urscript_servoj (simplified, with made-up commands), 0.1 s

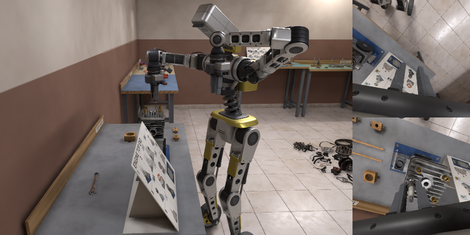R joints 97 28 -86 95 -83 97 -115, 445 -87 1092, -1 0 -100, -4 100 0, 20. L joints -18 122 39 121 -55 88 -134, 330 270 1182, 0 0 -100, 0 100 0, 24. Torso joints 479. Base. Camera 1028 1144 1431, -48 -82 -32, -87 50 0
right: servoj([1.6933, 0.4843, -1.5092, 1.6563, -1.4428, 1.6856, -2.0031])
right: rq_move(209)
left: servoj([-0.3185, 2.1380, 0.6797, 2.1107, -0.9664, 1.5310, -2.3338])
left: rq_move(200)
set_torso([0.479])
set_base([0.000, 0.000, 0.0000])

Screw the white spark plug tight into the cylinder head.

right: servoj([1.6766, 0.3614, -1.5241, 1.4955, -1.4769, 1.6644, -2.0365])
right: rq_move(255)
left: servoj([-0.3186, 2.1384, 0.6802, 2.1108, -0.9653, 1.5307, -2.3334])
set_base([0.000, 0.000, -0.0003])
